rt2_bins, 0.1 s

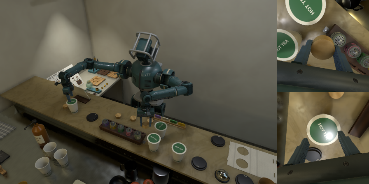R 525 -451 154, -1 1 -100, -86 -52 1, 66. L 531 234 153, 16 8 -98, 40 -92 -1, 48. Base. Camera 1341 615 1063, -72 -38 -58, -46 89 -2

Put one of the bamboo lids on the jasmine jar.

0 126 110 124 127 128 119 101 132 119 120 130 127 125 166 128 128 128
